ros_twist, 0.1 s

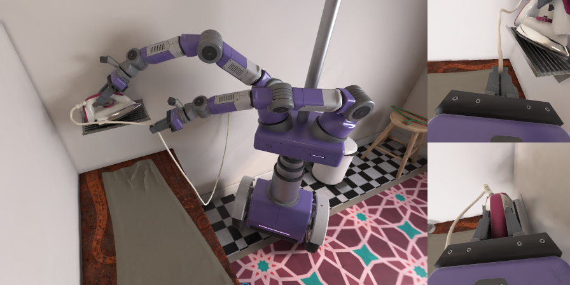R 358 -808 1042, 56 -57 -60, -72 -69 -1, 31. L 358 -573 943, 44 -81 -38, -88 -48 -1, 7. Camera 1039 -49 1526, -73 -28 -62, -35 94 0

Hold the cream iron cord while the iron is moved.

right_twist: {linear: {x: -0.015, y: 0.012, z: -0.011}, angular: {x: -0.13, y: -0.08, z: 0.03}}
right_gripper: {position: 0.000}
left_twist: {linear: {x: 0.000, y: 0.000, z: 0.000}, angular: {x: 0.00, y: 0.00, z: 0.00}}
left_gripper: {position: 0.000}
